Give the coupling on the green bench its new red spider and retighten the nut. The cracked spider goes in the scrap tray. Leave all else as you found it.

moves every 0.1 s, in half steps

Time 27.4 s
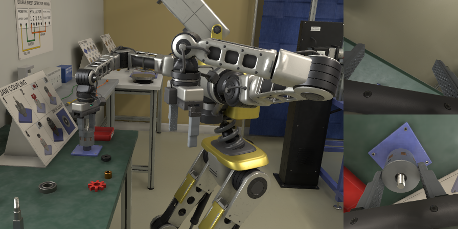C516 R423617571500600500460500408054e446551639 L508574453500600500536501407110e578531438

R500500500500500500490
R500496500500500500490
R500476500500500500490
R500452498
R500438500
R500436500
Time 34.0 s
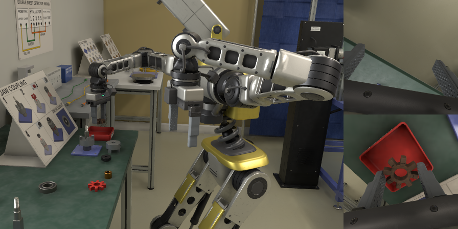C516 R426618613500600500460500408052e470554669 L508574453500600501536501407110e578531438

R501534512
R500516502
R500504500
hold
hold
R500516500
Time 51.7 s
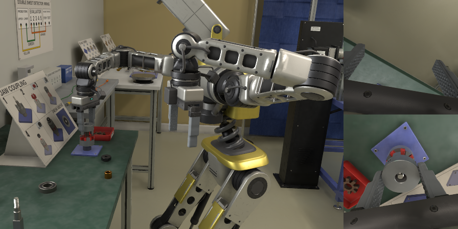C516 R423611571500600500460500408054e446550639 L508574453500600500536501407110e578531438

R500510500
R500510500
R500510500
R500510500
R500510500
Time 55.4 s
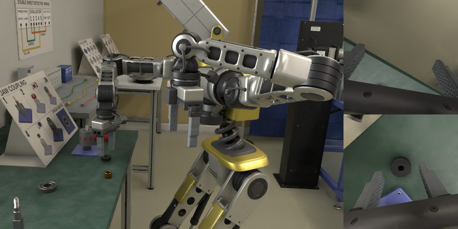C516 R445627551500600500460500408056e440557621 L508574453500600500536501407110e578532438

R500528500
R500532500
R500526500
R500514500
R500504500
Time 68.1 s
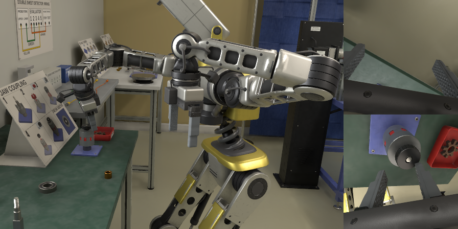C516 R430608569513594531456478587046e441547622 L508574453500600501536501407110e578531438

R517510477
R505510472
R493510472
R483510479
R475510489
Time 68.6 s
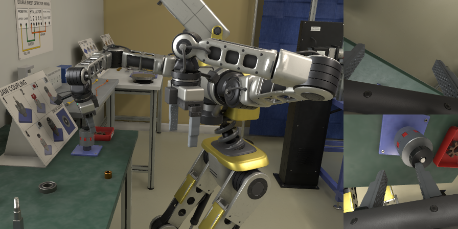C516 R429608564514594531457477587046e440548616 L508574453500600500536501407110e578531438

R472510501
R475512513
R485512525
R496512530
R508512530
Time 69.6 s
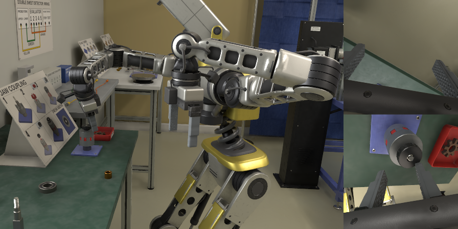C516 R430608569513594531456477587046e441548622 L508574453500600500536501407110e578531438

R511510473e497498480
R499510472
R487510477
R477510485
R474510497
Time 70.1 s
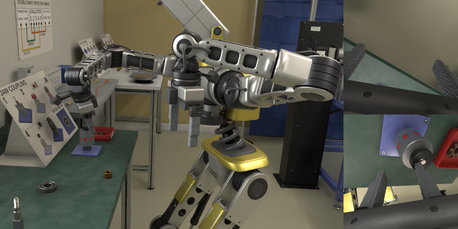C516 R428608563514594531456478587046e440547616 L508574453500600500536501407110e578532438

R472512509
R479512521
R489512529
R502512530
R511512529
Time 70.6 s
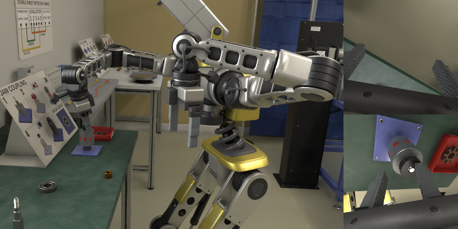C516 R425608568513595530456479587045e440547619 L508574453500600501536501407110e578532438

R513512521
hold
hold
hold
R500498504492492500500
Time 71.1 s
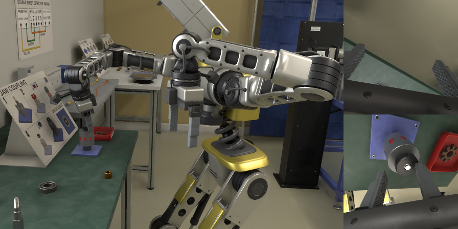C516 R426609569513595530455479587046e441547621 L508574453500600501536501407110e578532438

R496486506484482503500
R488482507468466508500
R484490507457452512500
R488504507462458510500
R494514504476474503500
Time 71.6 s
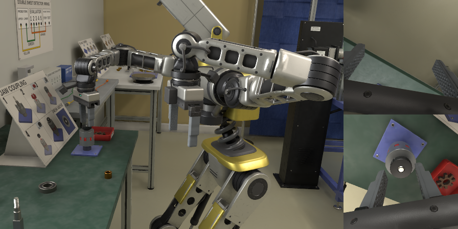C516 R423607571500600503430498571046e446548637 L508574453500600500536501407110e578532438

R496522500490488501500
R498524500
R500516500500500500500
hold
hold
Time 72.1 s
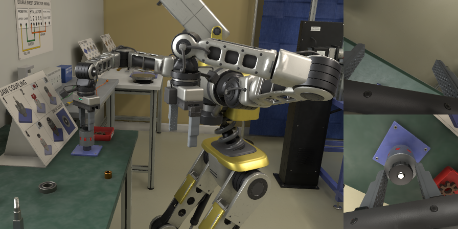C516 R423611571500600500427500569046e446551639 L508574453500600500536501407110e578532438

R500500500500516500460
R500500500500536500460
R500500500500556500460
R500500500500572500490e500490498
R500500500500580500490
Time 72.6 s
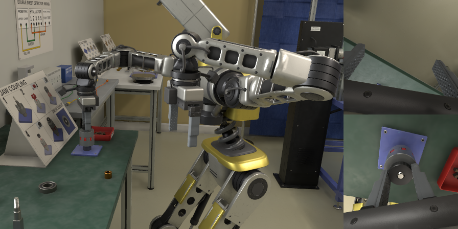C516 R423611571500600500466500594035e446550639 L508574453500600500536501407110e578531438

R500500500500582500490
R500500500500582500500
R500500500500580500500
R500500500500584500500
R500500500500470500500
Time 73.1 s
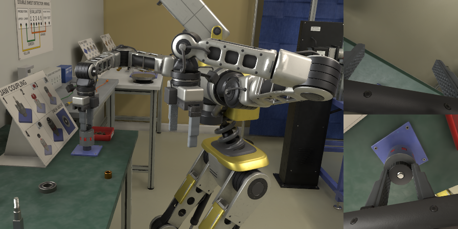C516 R423611571500600500531500595035e446550639 L508574453500600501536501407110e578531438

hold
hold
hold
hold
R500500500500514500500
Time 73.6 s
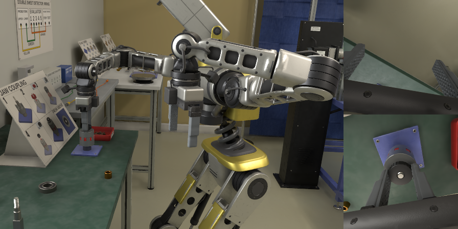C516 R423611571500600500505500600034e446550639 L508574453500600500536501407110e578531438

R500500500500528500500
R500500500500534500500
R500500500500534500500
R500500500500536500500e500492498
R500500500500532500500
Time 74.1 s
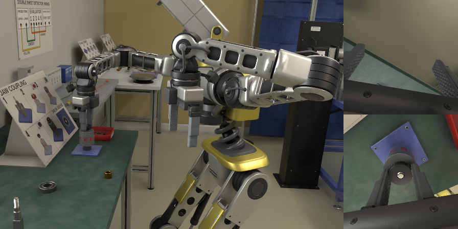C516 R423611571500600500536500593034e446550639 L508574453500600500536501407110e578532438

R500500500500520500500
hold
hold
R500500500500514500500
R500500500500528500500
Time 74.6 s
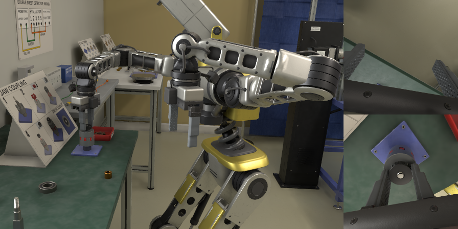C516 R423611571500600500547500588034e446549639 L508574453500600500536501407110e578531438

R500500500500536500500
R498500500500540500500
R498500500500540500500
R500500500500536500500
R500500500500522500500
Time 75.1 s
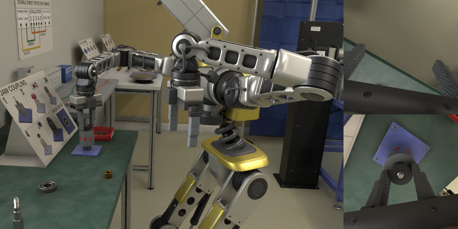C516 R423611571500600500572500569035e446550639 L508574453500600500536501407110e578531438

hold
hold
R500500500500502500536
hold
hold
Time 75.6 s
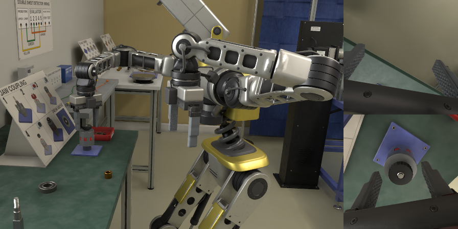C516 R423611571500600500573500568070e446550639 L508574453500600500536501407110e578531438

hold
R500496500
R500480500
R500462500
R502446500
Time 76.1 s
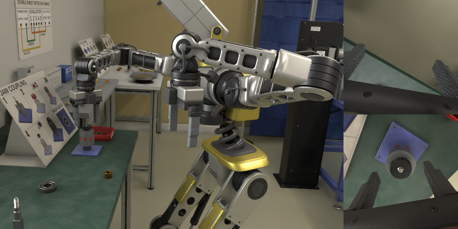C516 R423605571500600500573500568070e447548639 L508574453500600500536501407110e578531438

R504434502
R512424505
R525420511
R543430518e517468519
R559448525
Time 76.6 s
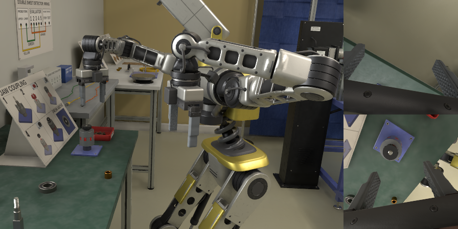C516 R430585574500600500573500568070e449540642 L508574453500600501536501407110e578531438

R570470530
R572488530
R559500525
R541504518
R520504509
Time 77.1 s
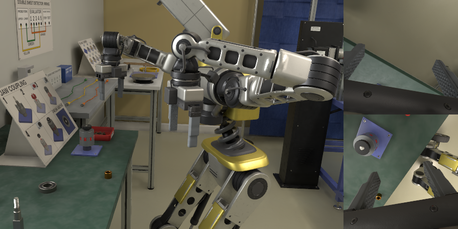C516 R445583581500600500573501568070e455540651 L508574453500600501536501407110e578531438

hold
hold
hold
hold
hold
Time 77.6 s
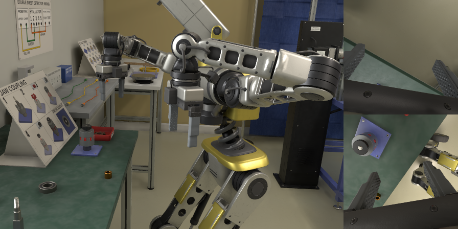C516 R445583581500600500573500568070e455540652 L508574453500600500536501407110e578531438

hold
hold
hold
hold
hold
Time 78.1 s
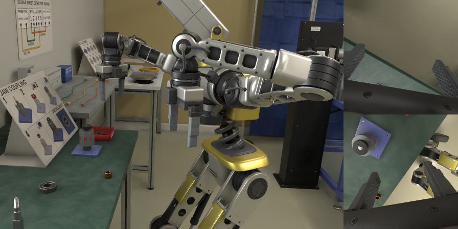C516 R445583581500600500573500568070e455540652 L508574453500600500536501407110e578531438

done
